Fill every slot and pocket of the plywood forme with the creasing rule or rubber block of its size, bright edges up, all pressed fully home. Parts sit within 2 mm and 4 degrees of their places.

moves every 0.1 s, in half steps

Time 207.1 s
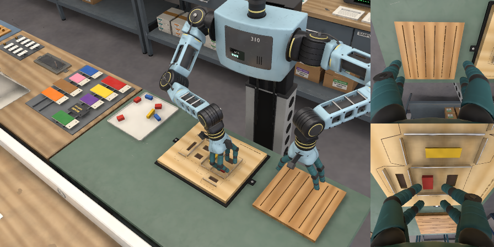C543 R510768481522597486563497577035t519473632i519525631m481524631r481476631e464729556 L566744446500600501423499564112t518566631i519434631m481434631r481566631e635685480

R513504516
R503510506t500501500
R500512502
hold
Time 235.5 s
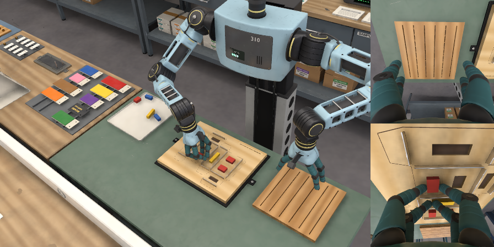C543 R487772496525596485563495578022t519482630i519520631m481508630r481491630e449732576 L566744446500600501423499564112t518566631i519434631m481434631r481566631e635685480

Rt500487501i500510499m500516500r500485500
Rt500487502i500505500r500487501
Rt500489501i500499500m500508500
Rt500492501r500496500
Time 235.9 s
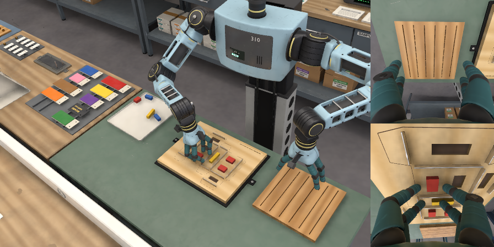C543 R487771496525596485563496578040t519470631i519526631m481523631r481477631e449732576 L566744446500600501423499564112t518566631i519434631m481434631r481566631e635685480

Rt500494501r500498500
Rm500501500
hold
Rt500498501
Rt500499501
hold
Rt500500501
R499496504500500502500
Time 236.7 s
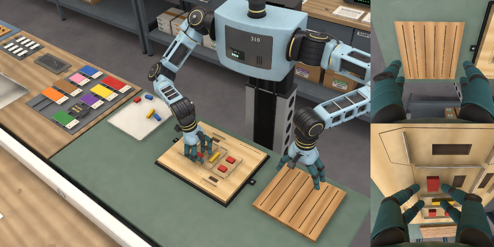C543 R487771496525596485563496578039t519469632i519524631m481524631r481476631e449732576 L566744446500600501423499564112t518566631i519434631m481434631r481566631e635685480

R500482510499502508500
R506474521t500501500
R518478533505500503500t500505499
R522490535506498497500t500506499
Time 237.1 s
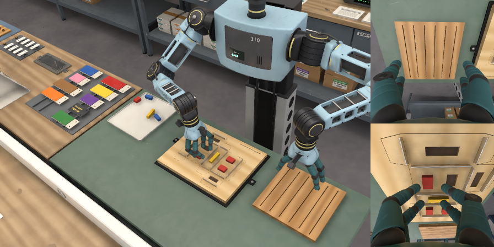C543 R488768499522597486563497577037t519472632i519524631m481524631r481476631e448732576 L566744446500600501423499564112t518566631i519434631m481434631r481566631e635685480

R516502523t500505499
R506508511
R501512504
R498510502
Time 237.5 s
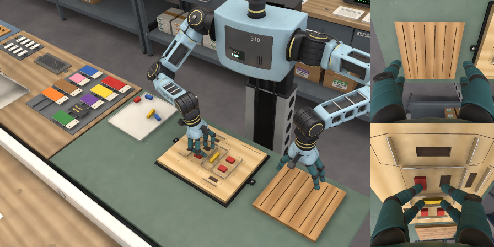C543 R490769501523596487563496578033t519475631i519524631m481524631r481476631e448733577 L566744446500600501423499564112t518566631i519434631m481434631r481566631e635685480

hold
R501506504502500500500
Rt500500501
hold
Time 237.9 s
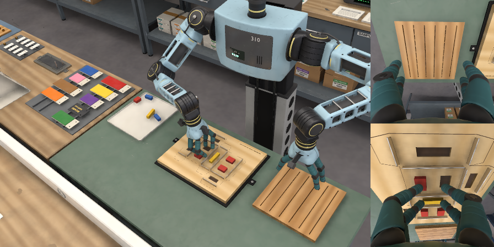C543 R490769501522597487563496578033t518476631i519524631m481524631r481476631e448732577 L566744446500600501423499564112t518566631i519434631m481434631r481566631e635685480

hold
R494492513500492498500t500492501i500507500m500508500r500492500
R486480525500482498500t500490500
R473476543500472498500t501490500
R460482562500464500500t500497500m500503500r500497500
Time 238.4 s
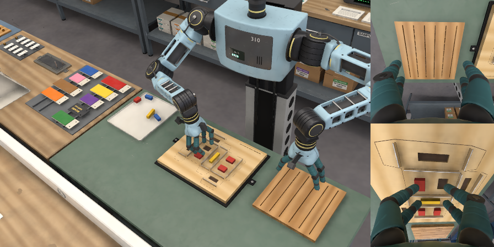C543 R488767504524597489556496583047t518467631i519530631m481531631r481469631e446731580 L566745445500600501423499564112t518566631i519434631m481434631r481566631e635685480

R448492584500458500500t500501500
R440496598500454500500t500503500
R434498607500454500500
R432500608500454500500
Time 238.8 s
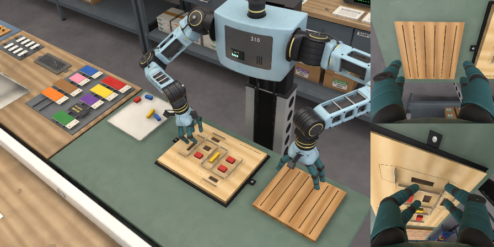C543 R478766520525597495532497595047t519468631i519531631m481531631r481469631e439727594 L566744446500600501423499564112t518566631i519434631m481434631r481566631e635685480

R432500608500454500500
R434500607500454500500
R434500609502454500500
R434500609502454500500
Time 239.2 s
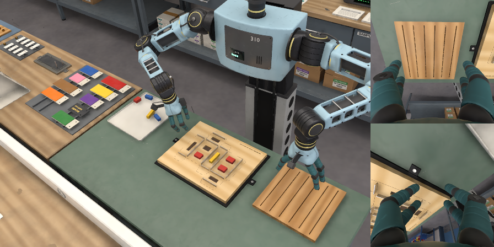C543 R467766539525597501505498600046t519468631i519531631m481531631r481469631e434717613 L566744446500600501423499564112t518566631i519434631m481434631r481566631e635685480

R434500607500454500500
R434500607500454498500
R434500607500456498500
R434498607500456500500
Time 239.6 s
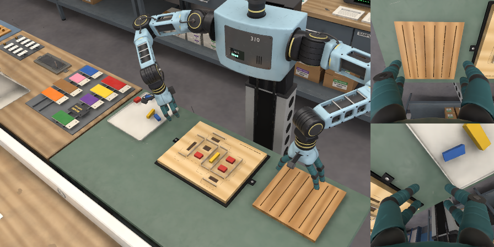C543 R455766558525597507477498597046t519469631i519531631m481531631r481469631e433701629 L566744446500600501423499564112t518566631i519434631m481434631r481566631e635685480

R434498607500456500500
R436498607500454500500
R436498607500454500500
R436498607500454500500
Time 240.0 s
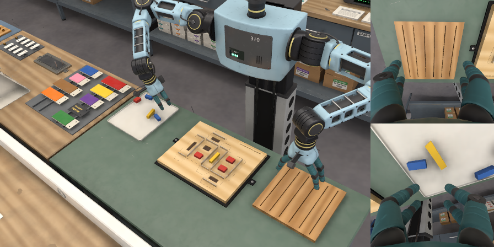C543 R443766577522597513452499587046t519469631i519531631m481531631r481469631e438681639 L566744446500600501423499564112t518566631i519434631m481434631r481566631e635685480

R436498607500456500500
R437498605500456500500
R444498593500454500500
R453500578500456500500
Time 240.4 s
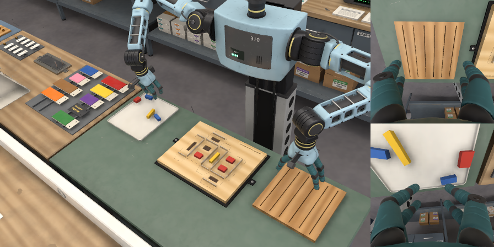C543 R432766595518597518430500571046t519469631i519531631m481531631r481469631e444667642 L566744446500600501423499564112t518566631i519434631m481434631r481566631e635685480

R467508555500460500500
R478514536500470500500
R489514520500482500500
hold
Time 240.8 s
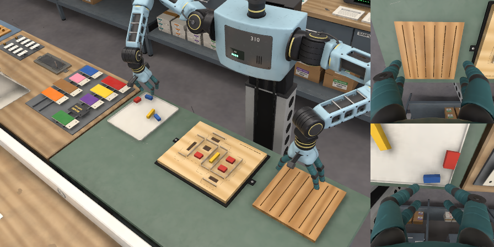C543 R428767602515597521418500557046t519469631i519531631m481531631r481469631e445665643 L566744446500600501423500564112t518566631i519434631m481434631r481566631e634685480

hold
hold
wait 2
R504498499
hold
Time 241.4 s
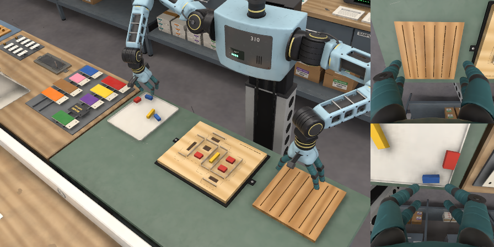C543 R427768603514597521417500555046t519469631i519531631m481531631r481469631e445665643 L566744446500600500423500564112t518566631i519434631m481434631r481566631e634685480

hold
hold
R504514501
R504530501500498500500
